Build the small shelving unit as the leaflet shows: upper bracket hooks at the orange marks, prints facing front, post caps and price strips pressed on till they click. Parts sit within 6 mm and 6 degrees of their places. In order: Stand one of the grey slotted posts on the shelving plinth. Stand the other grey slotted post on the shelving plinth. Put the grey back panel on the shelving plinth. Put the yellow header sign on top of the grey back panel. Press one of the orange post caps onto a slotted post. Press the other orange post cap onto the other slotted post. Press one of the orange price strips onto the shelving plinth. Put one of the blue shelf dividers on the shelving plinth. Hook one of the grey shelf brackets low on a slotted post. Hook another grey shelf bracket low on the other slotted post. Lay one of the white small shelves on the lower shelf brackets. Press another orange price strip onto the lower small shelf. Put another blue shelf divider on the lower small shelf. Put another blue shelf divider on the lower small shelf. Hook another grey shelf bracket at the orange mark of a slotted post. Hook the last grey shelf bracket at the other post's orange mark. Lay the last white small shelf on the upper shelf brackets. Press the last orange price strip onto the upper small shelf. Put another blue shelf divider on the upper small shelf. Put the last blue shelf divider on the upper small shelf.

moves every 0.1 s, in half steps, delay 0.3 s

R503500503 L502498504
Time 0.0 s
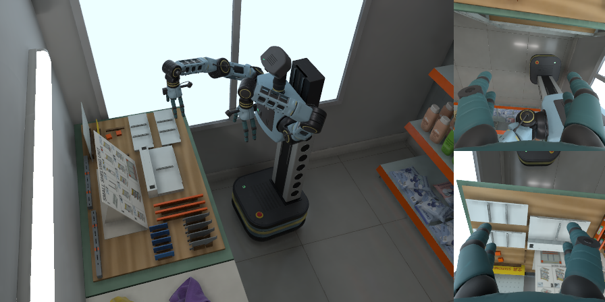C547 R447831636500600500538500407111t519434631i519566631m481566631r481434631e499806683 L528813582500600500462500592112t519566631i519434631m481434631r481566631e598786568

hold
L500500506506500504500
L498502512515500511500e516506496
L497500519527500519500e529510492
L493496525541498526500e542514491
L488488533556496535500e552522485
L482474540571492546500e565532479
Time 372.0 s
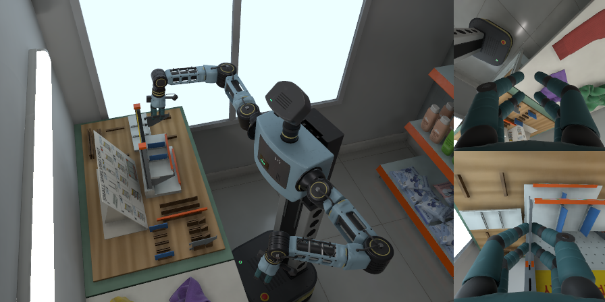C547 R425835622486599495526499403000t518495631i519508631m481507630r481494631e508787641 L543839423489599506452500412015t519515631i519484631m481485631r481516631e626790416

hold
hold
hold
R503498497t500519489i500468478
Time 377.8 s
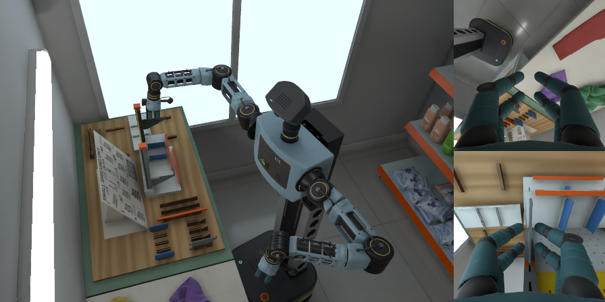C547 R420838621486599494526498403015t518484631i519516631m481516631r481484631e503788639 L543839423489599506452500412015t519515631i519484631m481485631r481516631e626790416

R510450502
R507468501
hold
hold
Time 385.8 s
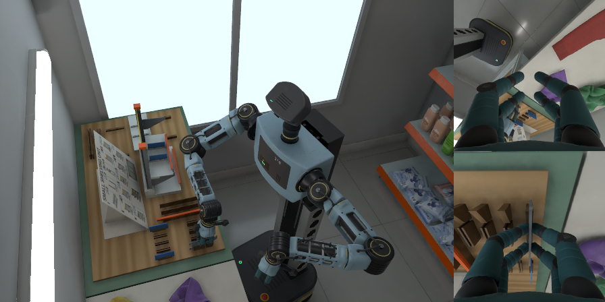C547 R486883483485599496529500404000t518495631i519508630m481507630r481494630e473820559 L544839423489599506452500412015t519515631i519484631m481485631r481516631e626790416

R501452502
R501468502
hold
hold
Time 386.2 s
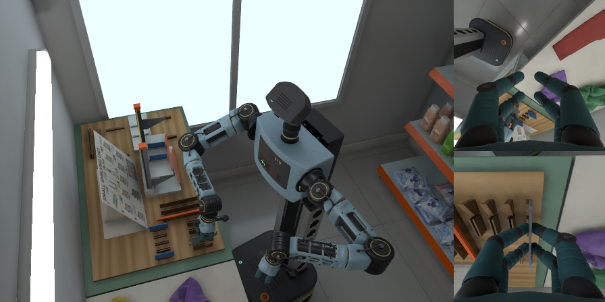C547 R486875483485599496529500404000t518495630i519508630m481507630r481494630e472818559 L544839423489599506452500412015t519515631i519484631m481485631r481516631e626790416

hold
hold
R490490524
R478478546e482482544
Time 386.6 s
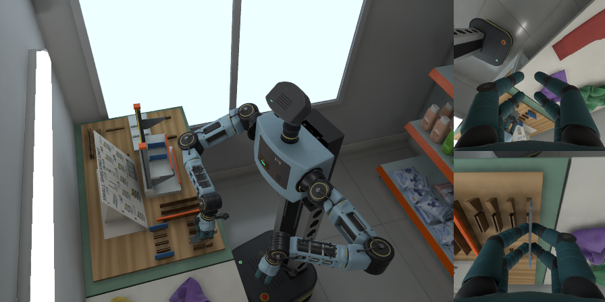C547 R486873483485599496529500404000t518495630i519508630m481507630r481494630e471817558 L544839423489599506452500412015t519515631i519484631m481485631r481516631e626790416

R464464574
R453452595498502501500
R446446609
R445442616
R443442619
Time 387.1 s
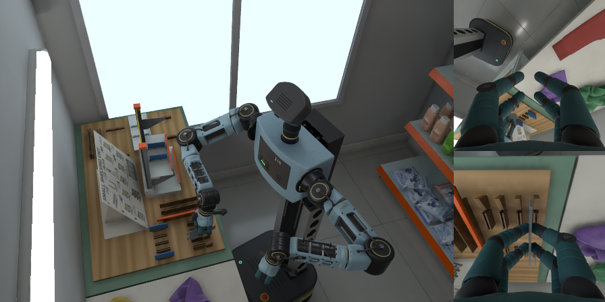C547 R483870488484599495529500404000t518495630i519508630m481507630r481494630e469814564 L544839423489599506452500412015t519515631i519484631m481485631r481516631e626790416

R442442620
R442442620503502501500
R442440620
R442440620502502499500
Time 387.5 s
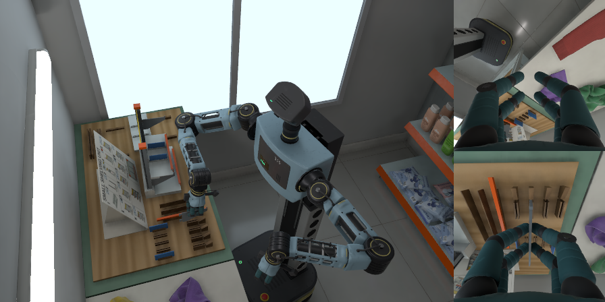C547 R474861506484599494528499404000t518495630i519508630m481507630r481494630e466809584 L544839423489599506452500412015t519515631i519484631m481485631r481516631e626790416

R442440620502502499500
R442440620
R442440620502502499500
R442440620t500519489m500472481
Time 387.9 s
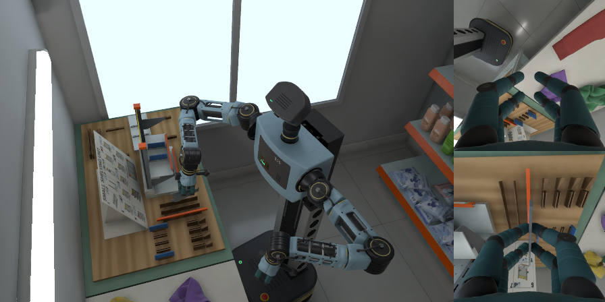C547 R464851525484599494528499404000t518495630i519508630m481507630r481494630e470802604 L544839423489599506452500412015t519515631i519484631m481485631r481516631e626790416

R442442615
R443452602501502502500
R443464582
R444482552
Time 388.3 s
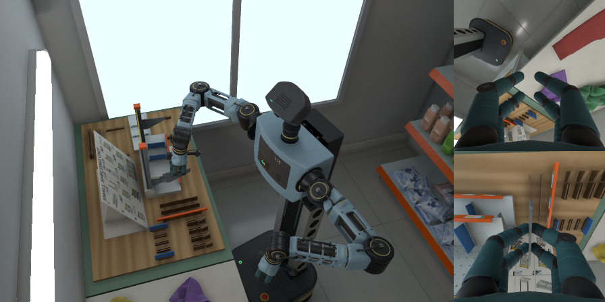C547 R454842544484599495527499404000t518495630i519508630m481507630r481494630e480796621 L544839423489599506452500412015t519515631i519484631m481485631r481516631e626790416

R447498524
R464504508
R481504501
hold
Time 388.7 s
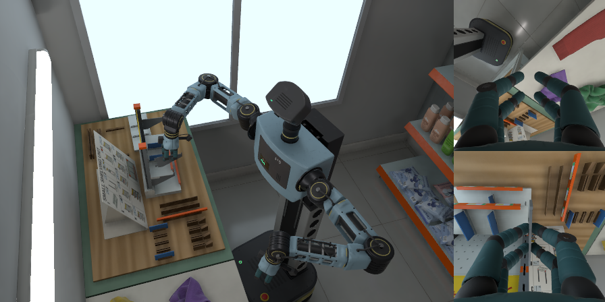C547 R445835558484599494526499404000t518495630i519508630m481507630r481494630e487792629 L544839423489599506452500412015t519515631i519484631m481485631r481516631e626790416

hold
hold
hold
hold
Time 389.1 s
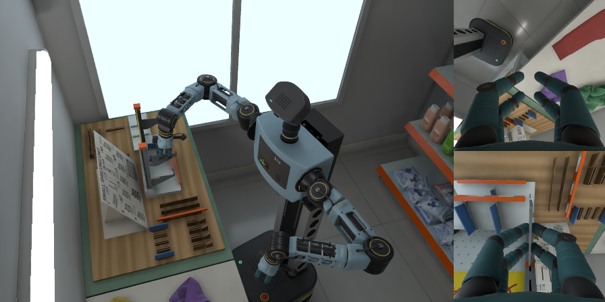C547 R440836559484599495526499403000t518495630i519508630m481507630r481494630e486793628 L543839423489599506452500412015t519515631i519484631m481485631r481516631e626790416

hold
R504498498
hold
Rt500518490i500471481
hold
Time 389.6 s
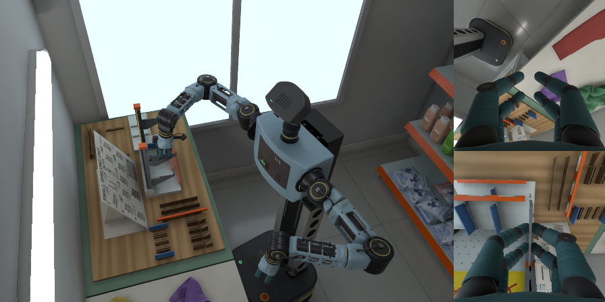C547 R440836559484599495526499403000t518495630i519508630m481507630r481494630e486793628 L543839423489599506452500412015t519515631i519484631m481485631r481516631e626790416

hold
R497500499
R495498498
hold
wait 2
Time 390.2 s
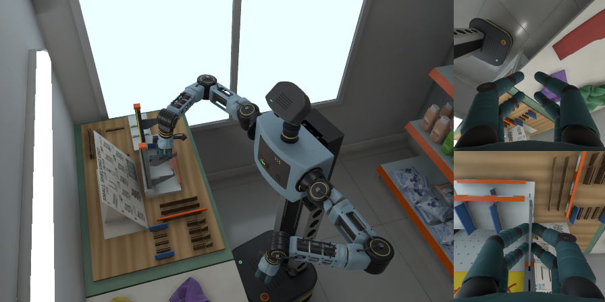C547 R440836558484599495526499403000t518495631i519508630m481507630r481494630e486793627 L544839423489599506452500412015t519515631i519484631m481485631r481516631e626790416

hold
hold
R501500502
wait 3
R500498500
R497498499
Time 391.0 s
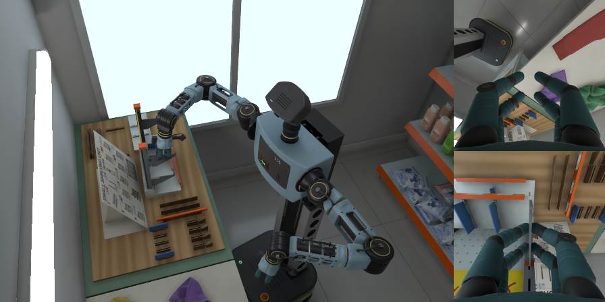C547 R439836558484599495526499403000t518495631i519508630m481507630r481494630e485793627 L544839423489599506452500412015t519515631i519484631m481485631r481516631e626790416

R493498499
R493500499
hold
hold
hold
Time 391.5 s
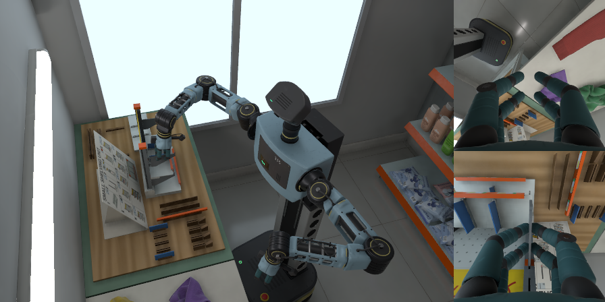C547 R438836558484599495526499403000t518495631i519508630m481507630r481494630e485793626 L544839423489599506452500412015t519515631i519484631m481485631r481516631e626790416

hold
R496498500
R488500498
R488504498
R491512499
R498516501
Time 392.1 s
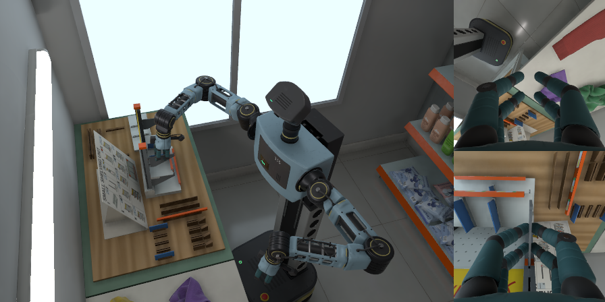C547 R437836558484599495526499403000t518495631i519508630m481507630r481494630e484794626 L544839423489599506452500412015t519515631i519484631m481485631r481516631e626790416

R501518502
R501512502
hold
hold
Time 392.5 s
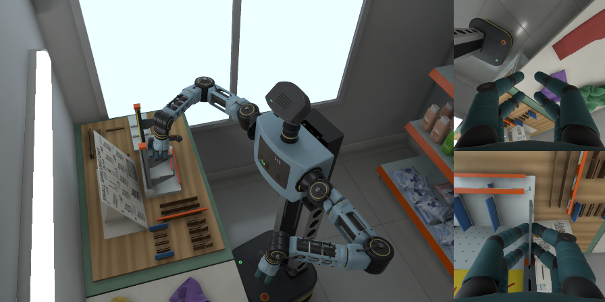C547 R435838557484599495526499403000t518495631i519508630m481507630r481494630e483794625 L543839423489599506452500412015t519515631i519484631m481485631r481516631e626790416

hold
Rt500509496i500484492m500485492r500515492
Rt500499500i500501500m500501500r500501500
Rt500498500i500502500m500502500r500498500
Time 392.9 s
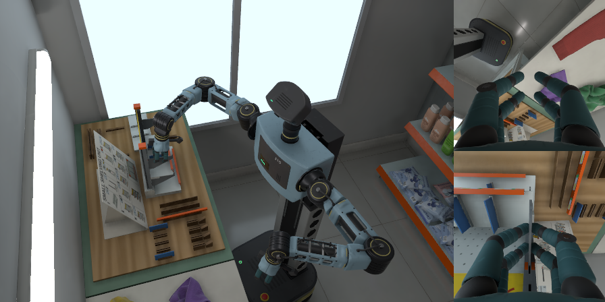C547 R435839557483598495526499403000t518495631i519508630m481507630r481494630e484794625 L544839423489599506452500412015t519515631i519484631m481485631r481516631e626790416

Rt500496500i500504500m500504500r500496500
Rt500492500i500507500m500507500r500492500
Rt500491500i500508500m500508500r500491500
Rt500494500i500504500m500504500r500494500
Rt500498500i500501500r500498500
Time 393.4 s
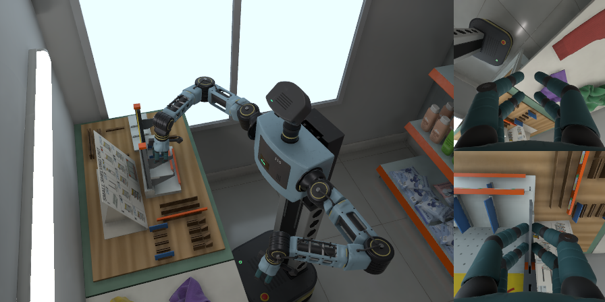C547 R435839557484599495526499403002t518492631i519510631m481510631r481492631e484794625 L544839423489599506452500412015t519515631i519484631m481485631r481516631e626790416

R505486502
R508466503
R510448502
R512442504
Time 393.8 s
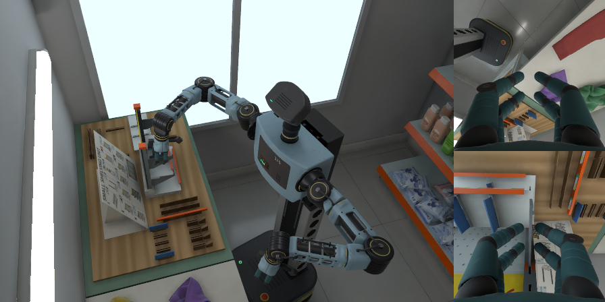C547 R435840557484599495526499403016t518484631i519516631m481516631r481484631e484794625 L544839423489599506452500412015t519515631i519484631m481485631r481516631e626790416

R512452502
R507470501
hold
hold
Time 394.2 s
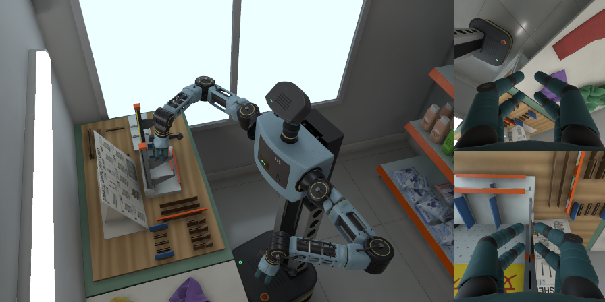C547 R436833558484599495526499403015t518484631i519516631m481516631r481485631e484793625 L543839423489599506452500412015t519515631i519484631m481485631r481516631e626790416

hold
R503496501e497494499 L503498501
R503488501e498484501 L503488501
R503472501e500468500 L503472501e499474498
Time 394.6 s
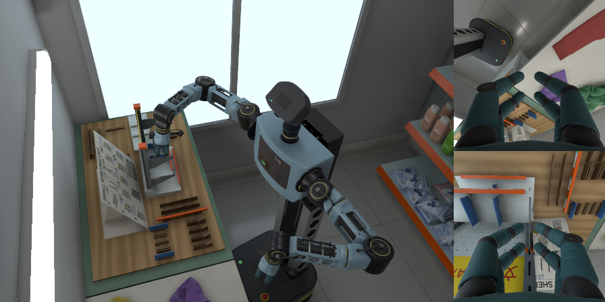C547 R437829558484599495526499403015t518484631i519516631m481516631r481485631e483793625 L543839423489599506452500412015t519515631i519484631m481485631r481516631e626790416

R503454501e499454498 L503454501e497460499
R501440502e497446497 L503442501e497450499
R501434502e497442497 L503436501e497446499
R501438502e497444497 L503440501e497446499
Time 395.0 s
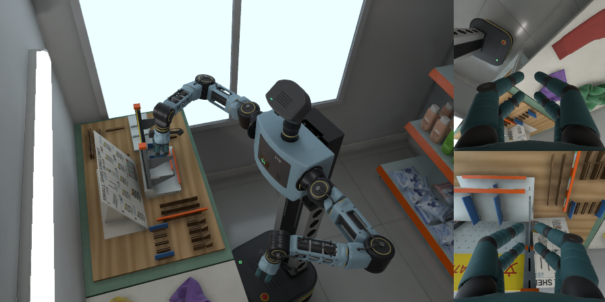C547 R437827558484599495526499403015t518484631i519516631m481516631r481485631e483791625 L544836423489599506452500412015t519515631i519484631m481485631r481516631e626788416

R503452501e500446500 L503452501e497446499
R503472501e500462500 L501470502e497464499
hold
hold
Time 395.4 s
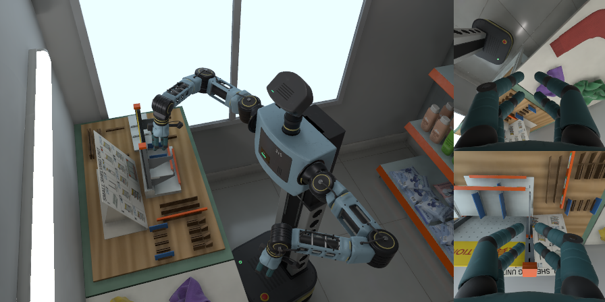C547 R437817558484599495526499403015t518484631i519516631m481516631r481485631e483782625 L544826423489599506452500412015t519515631i519484631m481485631r481516631e626780416

hold
hold
B500499500
B498493500
B495483500
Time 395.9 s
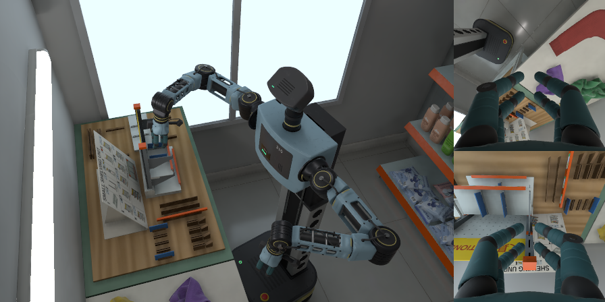C547 R437814558484599495526500403015t518484631i519516631m481516631r481485631e483777625 L543824423489599506452500412015t519515631i519484631m481485631r481516631e626775416

B491471500
B488460499
L499494513 B486451499
B484445499
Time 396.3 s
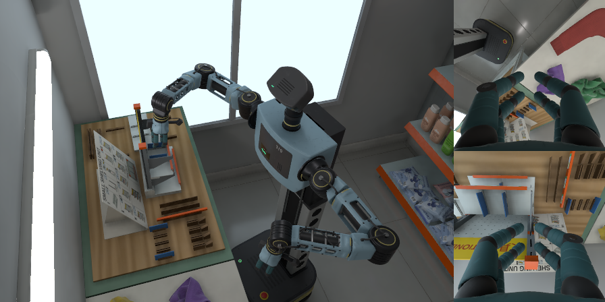C547 R436814560483599496526500403015t518484631i519516631m481516631r481485631e482777629 L543825425489599507452500412015t519515631i519484631m481485631r481516631e625775419

B483443500
B483445500
B485449499
B487455499
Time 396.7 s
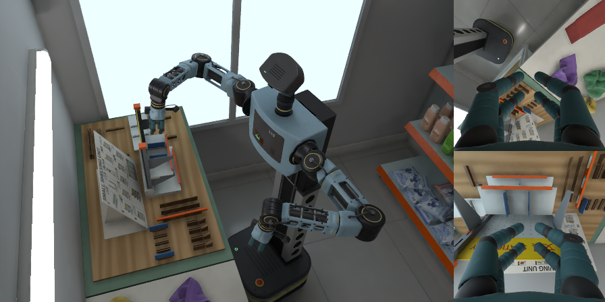C547 R430814583484599495526499403015t518484631i519516631m481516631r481485631e477777650 L537824448489599506452500412015t519515631i519484631m481485631r481516631e619775440

B489464499
L502502495 B492475500
B496487500
hold
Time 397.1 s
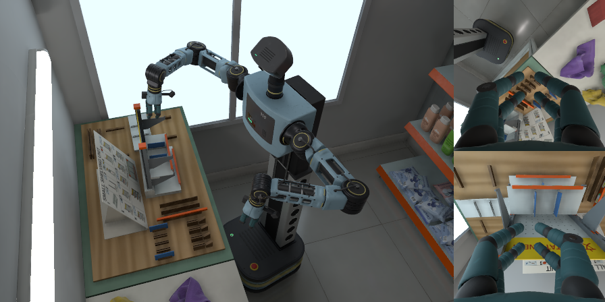C547 R424814606484599495526499403015t518484631i519516631m481516631r481485631e471777673 L530824471489599506452500412015t519515631i519484631m481485631r481516631e613775463

hold
hold
hold
hold
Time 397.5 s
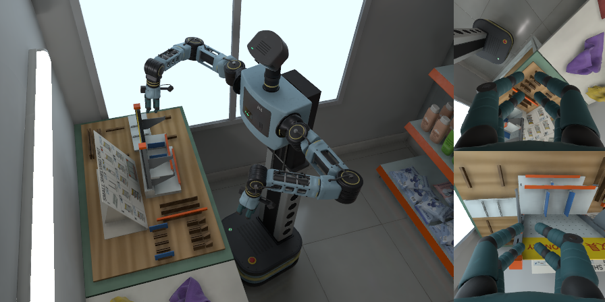C547 R422814613484599495526499403015t518484631i519516631m481516631r481485631e469777680 L528824478489599506452500412015t519515631i519484631m481485631r481516631e611775470

R500502506 L500498506
R501510502e499512498 L501510502e497512499
R502526499e499528498 L502528499e497530499
R503544497e500544500 L504548498e500546500
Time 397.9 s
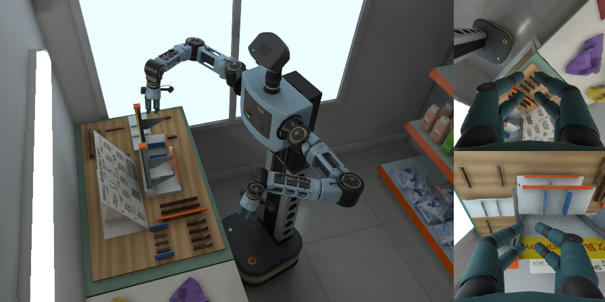C547 R423814612484599495526500403015t518484631i519516631m481516631r481485631e469777680 L529824477489599506452500412015t519515631i519484631m481485631r481516631e611775470

R502558499e500554500 L502560499e500556500
R503564501e500558500 L503564501e500558500
R502560504e500558500 L501558502e500558500
R503546503e497556499 L503546501e497556499
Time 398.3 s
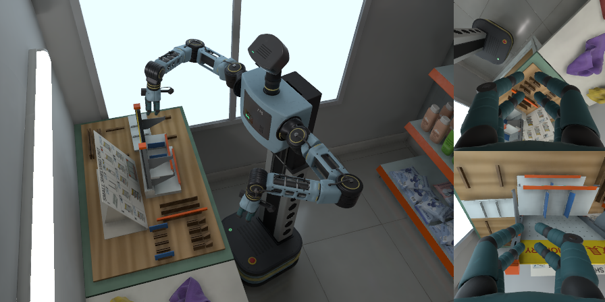C547 R422818612484599495526499403015t518484631i519516631m481516631r481485631e469780680 L528828477489599506452500412015t519515631i519484631m481485631r481516631e611779470

R503528501 Le497540499
L503512501
hold
hold
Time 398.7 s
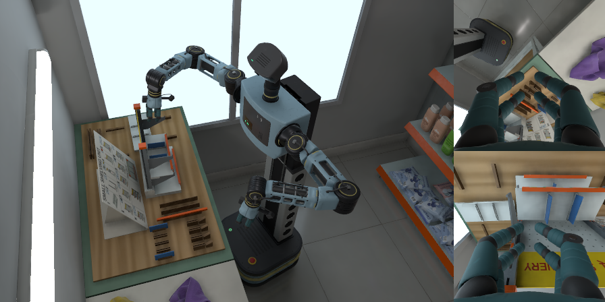C547 R422828613484599495526499403015t518484631i519516631m481516631r481485631e469790680 L529838477489599506452500412015t519515631i519484631m481485631r481516631e611788470

hold
R503488523501500497500
R505476548
R503464581501498493500
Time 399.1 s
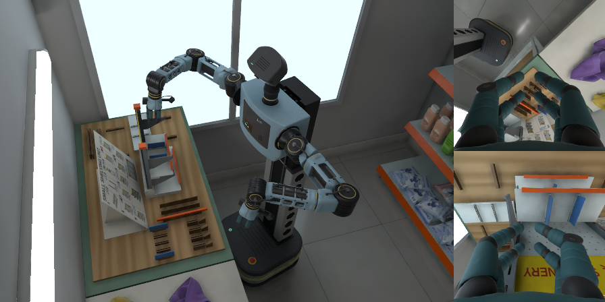C547 R423830612484599495526499403015t518484631i519516631m481516631r481485631e469792680 L529839477489599506452500412015t519515631i519484631m481485631r481516631e611790470

R501464606502498490500t500493500i500506500m500507500r500493500
R488482622504498490500t500481500i500518500m500519500r500481500
R476510625504498488500t500471500i500530500m500530500r500470500
R462548611504498490500t500464500i500537500m500537500r500463500
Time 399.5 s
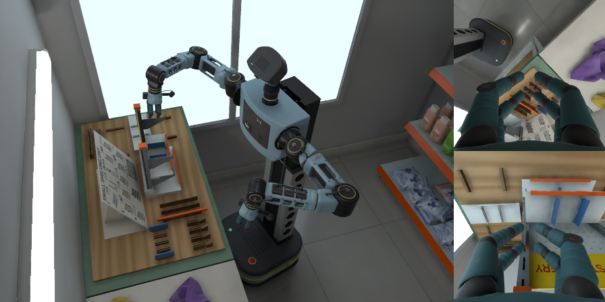C547 R423826621486599496526499403015t518484631i519516631m481516631r481485631e472791683 L529839477489599506452500412015t519515631i519484631m481485631r481516631e611790470

R452578594504498490500t500472500i500530500m500529500r500470500
R445600571
R443614554503500497500
R442620544503500497500
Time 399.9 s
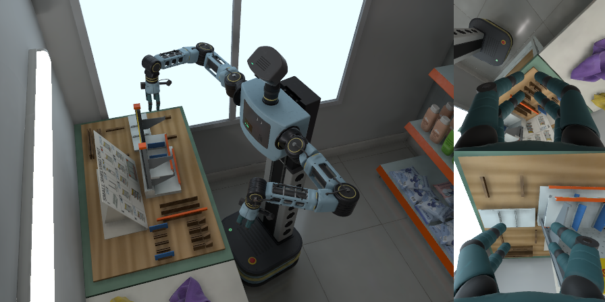C547 R418828640493600497527499404079t518451632i519546632m481547632r481454632e480790688 L529839478489599506452500412015t519515631i519484631m481485631r481516631e611790470

R443624539503500497500m500502500
R441624535
R441626535504500498500
R442622533504498498500
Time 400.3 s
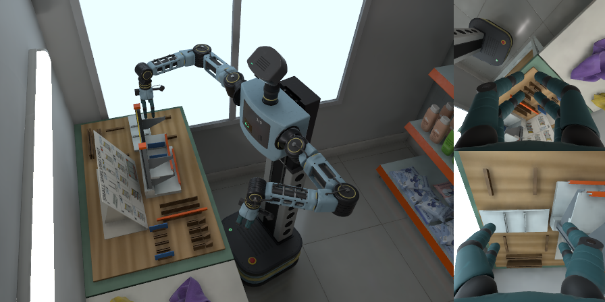C547 R409847649497600498528499404102t518440631i519559631m481559631r481441631e478792687 L529839477489599506452500412015t519515631i519484631m481485631r481516631e611790470

R448616531
R456596525e456532451
R467574520503500501500
R479544513
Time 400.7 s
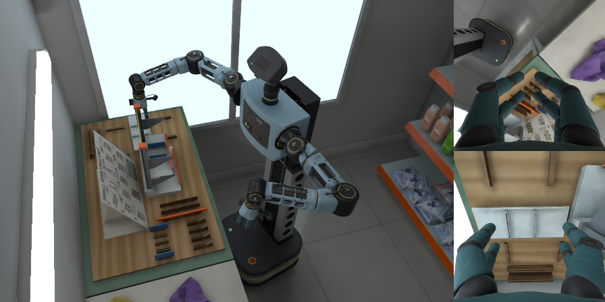C547 R399867654500600499528499404102t518440631i519559631m481560631r481441631e471797681 L528839478489599506452500412015t519515631i519484631m481485631r481516631e611790470

R492522506
hold
hold
hold
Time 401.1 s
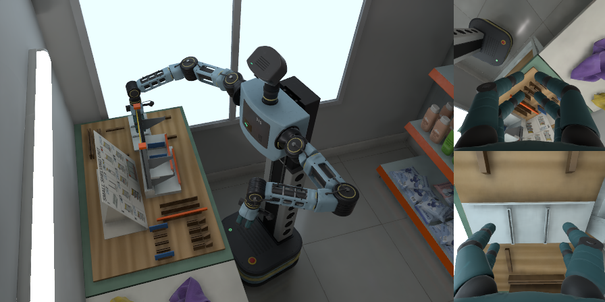C547 R393878658500600499528499404102t518440631i519559631m481560631r481441631e465802674 L528839478489599506452500412015t519515631i519484631m481485631r481516631e611790470

hold
hold
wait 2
R502498499
hold
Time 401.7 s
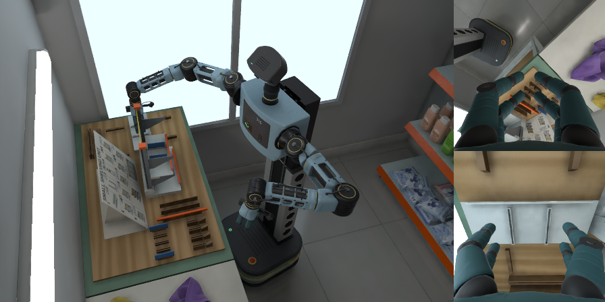C547 R393879658500600500528500404102t518440631i519559631m481560631r481441631e465802674 L529839478489599506452500412015t519515631i519484631m481485631r481516631e611790470

hold
R502516499
R502536499
R502552499
R502556499500500500500
R502546499
R503534501
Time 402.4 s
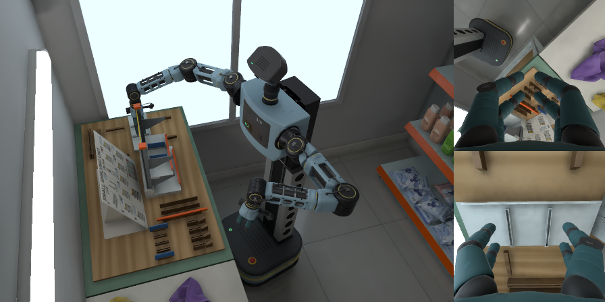C547 R393883657500600500528500404102t518440631i519559631m481560631r481441631e464803673 L529839478489599506452500412015t519515631i519484631m481485631r481516631e611790470

hold
R503508501500500500500
hold
Rt500505500i500495500m500495500r500505500
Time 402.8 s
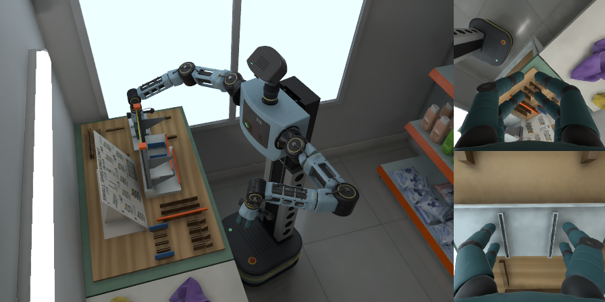C547 R393890657500600500528500404102t518440631i519559631m481560631r481441631e463806670 L528839478489599506452500412015t519515631i519484631m481485631r481516631e611790470

Rt500511500i500489500m500489500r500511500
Rt500511500i500489500m500489500r500512500
Rt500510500i500489500m500489500r500511500
Rt500503501i500496501m500495501r500505501
